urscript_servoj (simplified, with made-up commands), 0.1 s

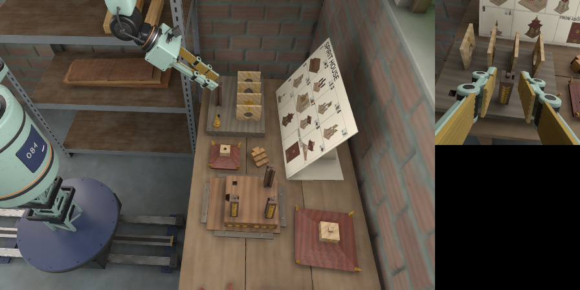R joints -33 45 137 32 -50 2, 720 281 161, 75 0 -66, 0 -100 0, 38. Torso joints 202. Camera 812 -578 941, -5 59 -81, 100 6 -2
servoj([-0.5700, 0.7882, 2.3907, 0.5513, -0.8767, 0.0289])
rq_move(200)
set_torso([0.202])

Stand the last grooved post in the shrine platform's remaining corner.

servoj([-0.5591, 0.8215, 2.3710, 0.5323, -0.8895, 0.0386])
